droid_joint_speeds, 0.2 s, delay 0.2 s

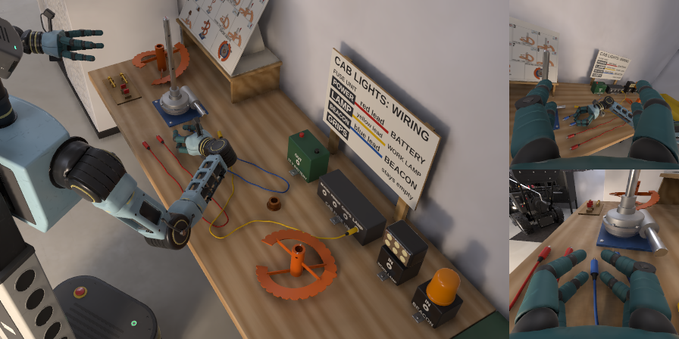R joints 15 19 -10 83 87 -67 15, 542 -97 31, 32 89 -33, 94 -34 0, 19, tips 19 -18 131, 19 17 130, -19 16 130, -19 -16 130. L joints 18 50 -2 140 -97 45 -77, 436 89 361, 53 -84 -7, -79 -53 31, 112, tips 19 66 131, 19 -66 131, -19 -66 131, -19 66 131. Torso joints 616. Base. Camera -453 -914 1180, 61 34 -72, 50 -87 1

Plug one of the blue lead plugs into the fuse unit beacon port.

[0.01, -0.01, -0.01, 0.00, -0.01, 0.01, 0.01, 0.79, 0.000, 0.000, 0.000, 0.000, 0.000, 0.000, 0.000, 0.000, 0.000, 0.000, 0.000, 0.000, 0.00, 0.00, 0.00, 0.00, 0.00, 0.00, 0.00, 0.00, 0.000, 0.000, 0.000, 0.000, 0.000, 0.000, 0.000, 0.000, 0.000, 0.000, 0.000, 0.000, 0.000, 0.000, 0.000, 0.00]
